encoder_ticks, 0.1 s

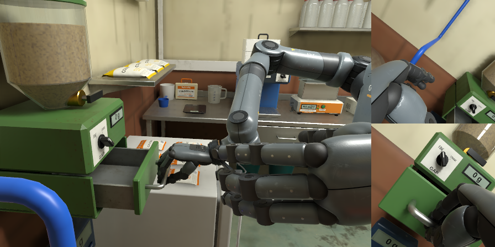R joints 98 29 -99 91 -156 71 -69, 658 61 1070, 57 1 -82, 82 -1 57, 0, tips 17 44 122, 24 56 125, 6 52 125, -14 58 121. L joints -18 58 44 116 -84 53 -121, 489 360 1307, 50 -81 -31, -84 -54 7, 96, tips 17 13 122, 29 -106 124, 6 -107 125, -18 -107 121. Torso joints 752. Camera 561 607 1421, 8 -94 -33, -100 -9 2
3167,2375,916,3079,269,2855,1264,0,17,44,122,24,56,125,6,52,125,-14,58,121,1840,2702,2551,3366,1097,2654,667,96,17,13,122,29,-106,124,6,-107,125,-18,-107,121,752

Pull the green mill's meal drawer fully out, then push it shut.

3211,2373,884,3168,293,2919,1325,0,21,68,109,23,36,117,6,41,119,-13,53,119,1834,2696,2556,3372,1097,2655,665,96,17,13,122,29,-106,124,6,-107,125,-18,-107,121,754
